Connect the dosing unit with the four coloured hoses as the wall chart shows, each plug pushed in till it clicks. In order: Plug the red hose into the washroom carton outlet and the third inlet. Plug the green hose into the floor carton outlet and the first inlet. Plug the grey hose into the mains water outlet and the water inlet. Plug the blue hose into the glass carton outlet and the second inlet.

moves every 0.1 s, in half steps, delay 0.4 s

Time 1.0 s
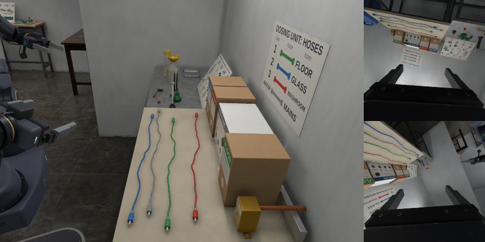C531 R424579384520528594410468529110e337545339 L349587556595527485511516598110e315536498

hold
B503503495
B511510484
B522520467
B532530452
L506504508 B540537440
B546541432
B547541431
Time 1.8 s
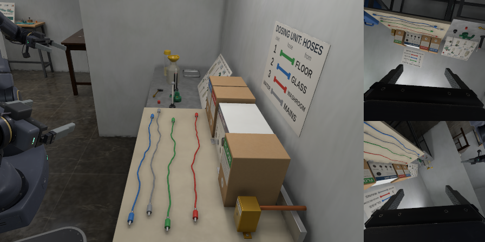C531 R424578384524528593411468532110e336545344 L357586559594527481515516598110e321536504

B545540433
B541537439
B534531449
B525522463
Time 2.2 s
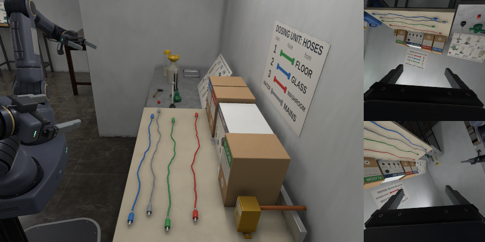C531 R428579391540528587419468548110e333545367 L394587576589527464533517593110e348536526

B513512479
hold
hold
hold
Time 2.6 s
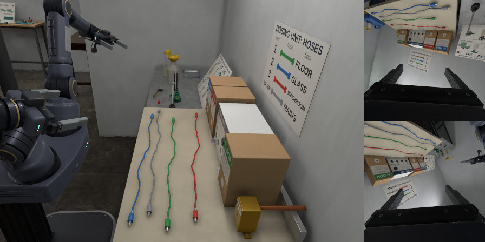C531 R432579395553528580427468560110e335545385 L426587583583527451546517587110e372536541

hold
hold
hold
hold
